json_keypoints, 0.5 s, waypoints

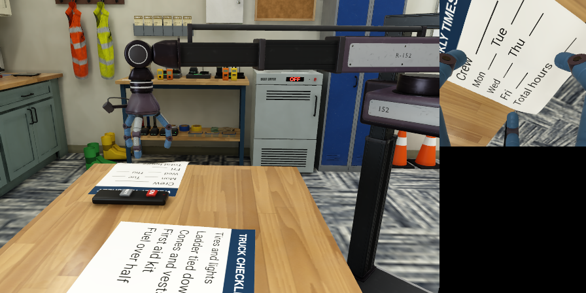R 711 -479 979, 3 3 -100, -72 -69 -4, 112, tips 0 -67 147, 54 31 146, -54 31 147. Camera 1148 289 1260, -65 -69 -31, -73 68 1
{"arm": {"points": [708.0, -482.4, 1098.8, 759.0, -433.4, 981.6, 663.6, -524.3, 976.3], "thumb": [0.0, -67.2, 146.8], "index": [53.7, 31.1, 146.4], "middle": [-54.3, 31.2, 146.7]}}

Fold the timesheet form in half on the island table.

{"arm": {"points": [797.6, -388.2, 1098.7, 842.9, -345.3, 979.2, 754.3, -430.4, 978.2], "thumb": [0.0, -60.9, 146.9], "index": [50.8, 29.1, 146.3], "middle": [-51.6, 29.4, 146.6]}}
